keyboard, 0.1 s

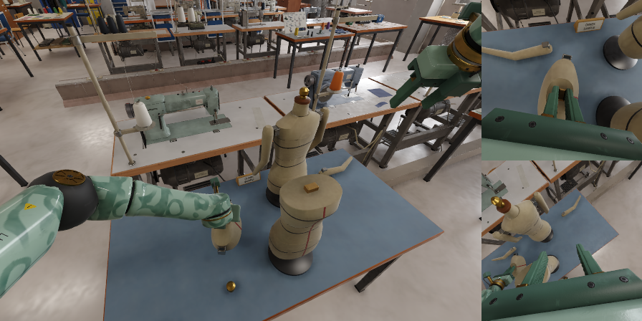R 360 202 417, 4 87 49, 100 0 -7, 56. L -55 608 416, 3 86 52, 100 0 -6, 14. Base. Head -2 41. Camera 767, 0 66 75, 100 0 0

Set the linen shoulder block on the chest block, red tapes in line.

L> d2 r20 w5 e2 j1 x14
